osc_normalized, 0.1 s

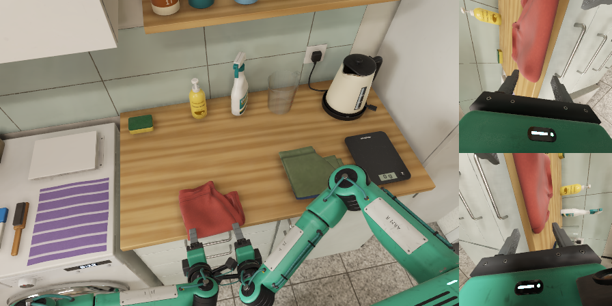R 442 134 917, 91 8 -41, 41 2 91, 70. L 446 264 915, 85 6 -52, -52 -5 -86, 70. Base. Camera 113 196 1871, 56 -8 -83, -17 -99 -2

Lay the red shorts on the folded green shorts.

[0.001, 0.005, -0.008, 0.000, 0.000, 0.000, -0.28, 0.002, 0.000, -0.001, 0.008, -0.002, 0.000, -0.27, 0.000, 0.000, 0.000]
